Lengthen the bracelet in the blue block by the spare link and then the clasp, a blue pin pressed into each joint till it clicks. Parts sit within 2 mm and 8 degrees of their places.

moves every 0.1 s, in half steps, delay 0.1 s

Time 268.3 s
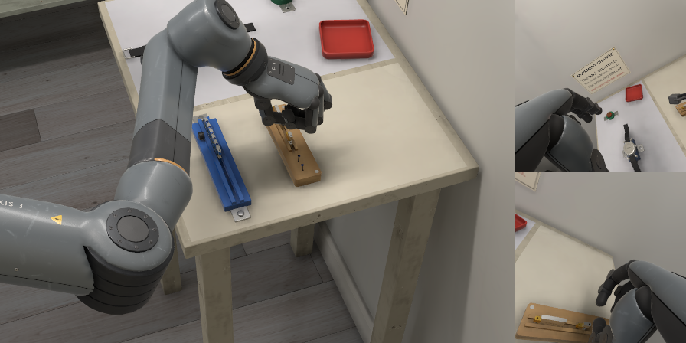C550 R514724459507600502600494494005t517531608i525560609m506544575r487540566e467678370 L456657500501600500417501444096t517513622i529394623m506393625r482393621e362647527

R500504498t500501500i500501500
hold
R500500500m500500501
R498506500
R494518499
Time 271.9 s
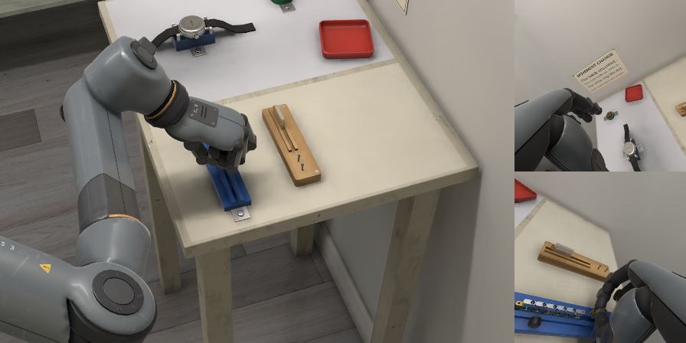C550 R489730447507600502600493493000t517538607i525553608m506545564r487542557e463685356 L456657500501600500417501444096t517513622i529394623m506393625r482393621e362647527

hold
hold
R501506504
R500510508
R499512506
R500510502
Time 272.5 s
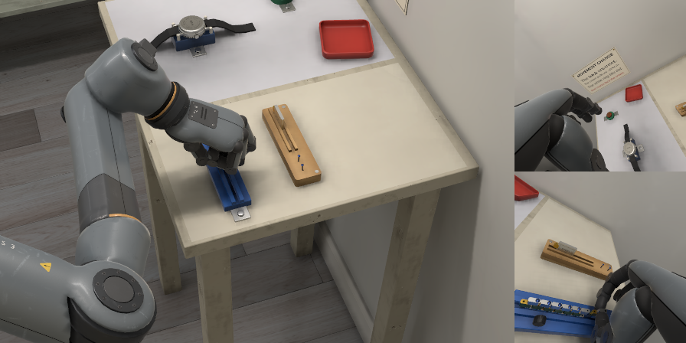C550 R489732448507600502600493493000t517538607i525553608m506545564r487542557e462686357 L456657500501600500417501444096t517513622i529394623m506393625r482393621e362647527

R500510500
R500510500
hold
hold
R499502504
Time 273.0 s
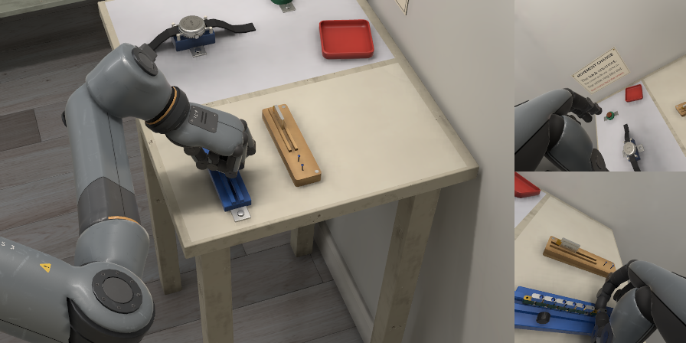C550 R489734448507600502600493493000t517538607i525553608m506545564r487542557e462686357 L456657500501600500417501444096t517513622i529394623m506393625r482393621e362647527

R499502506
R496500507
R496500507
R496500509
R496500509
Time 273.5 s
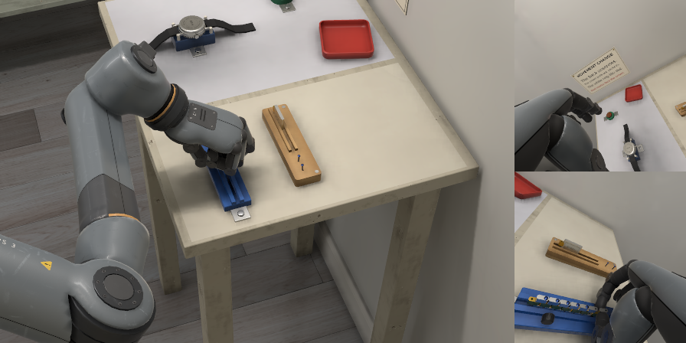C550 R488734449507600502600493493000t516538607i525553609m506545564r487542557e462687359 L456657500501600500417501444096t517513622i529394623m506393625r482393621e362647527

hold
R499502504
hold
hold
R500502500
R500502498
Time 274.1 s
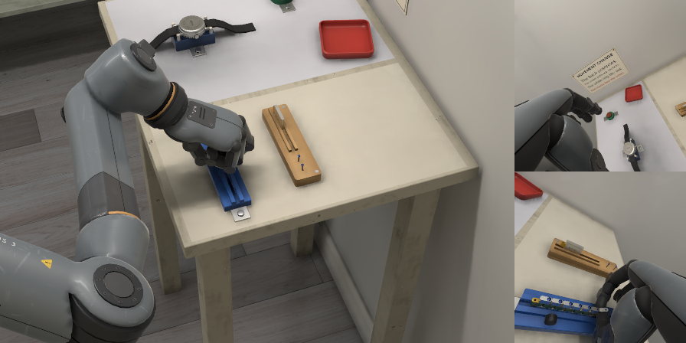C550 R488734450507600502600493493000t516538607i525553609m506545564r487542557e462687359 L456657500501600500417501444096t517513622i529394623m506393625r482393621e362647527

R501502494t503503499r500501500
R504500493
R504500493
R504500493t502503499
hold
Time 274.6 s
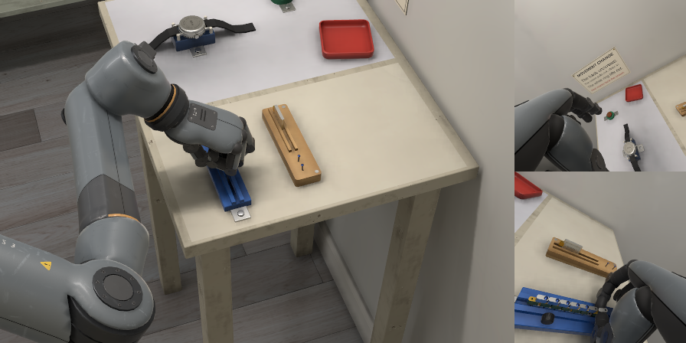C550 R489734449507600502600493494000t517537607i525553609m506545564r486543557e462687357 L456657500501600500417501444096t517513622i529394623m506393625r482393621e362647527

Rm500500501
hold
hold
R500500498509498504500
R500498498521498509500i500495497m500500499e497496465
R498500498527498510500t502504498
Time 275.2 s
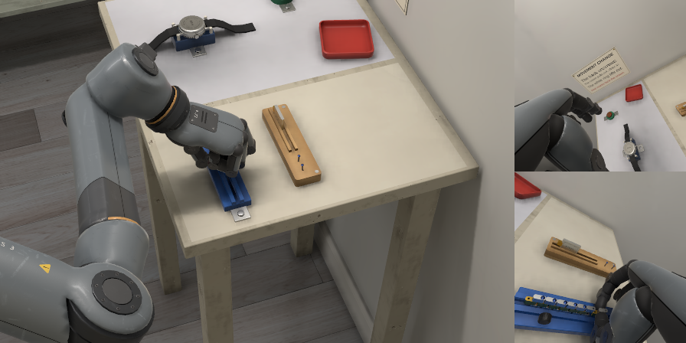C550 R489734448505600507600496494000t518537607i525553609m506545565r486543557e461686353 L456657500501600500417501444096t517513622i529394623m506393625r482393621e362647527

R498500500525496509500
R498500500517498506500
R498502502510498502500
hold
hold
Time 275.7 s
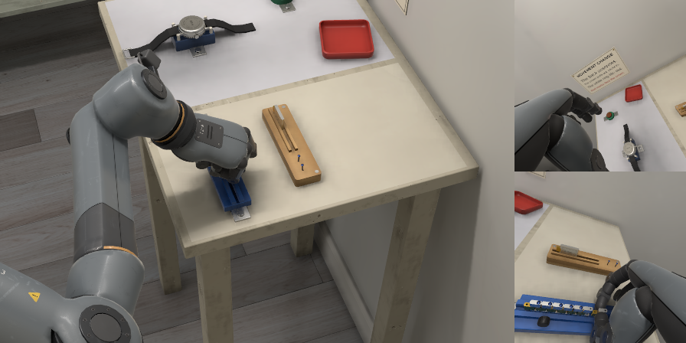C550 R489734449499597523600502496000t518537607i525553609m506545564r486543557e460687347 L456657500501600500417501444096t517513622i529394623m506393625r482393621e362647527

hold
hold
hold
R500502500502500502500
R500502500505500503500
R500502500
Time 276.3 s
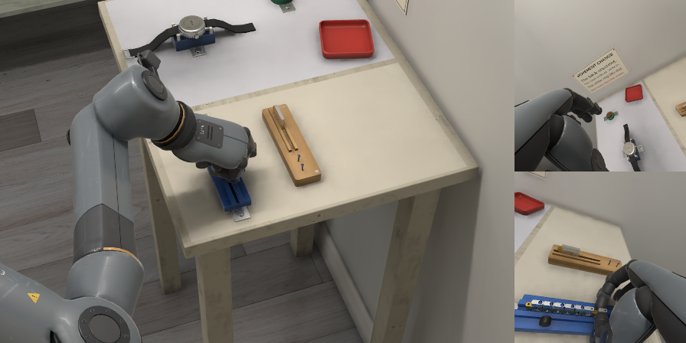C550 R489734449498597524600503496000t518537607i525553609m506545564r486543557e459687346 L456657500501600500417501444096t517513622i529394623m506393625r482393621e362647527

R500502502
R497502505
R496500507
R496500509
R496500507
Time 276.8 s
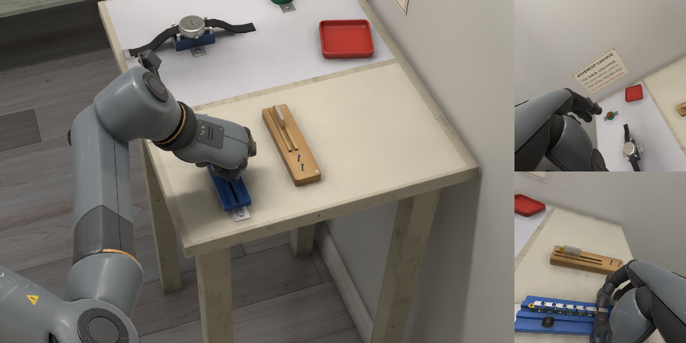C550 R488734450497597526600504496000t518537607i525553609m506545564r486543557e459687348 L456657500501600500417501444096t517513622i529394623m506393625r482393621e362647527

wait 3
Rt501503499i500496498
Rt500501500i500499500
Rt500499500i500501500
R500502502t500498500
R500502502t500497500i500502500
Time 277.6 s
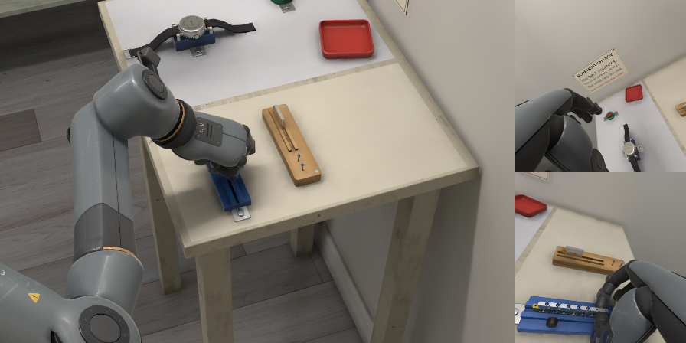C550 R488734451497597526600504496000t517537607i525554609m506545564r486543557e459688348 L456657500501600500417501444096t517513622i529394623m506393625r482393621e362647527

Rt500497500i500503500
Rt500496500i500506500m500500502r500499501
Rm500499505r500499505
Rm500500506r500498506
Rm500500506r500498506
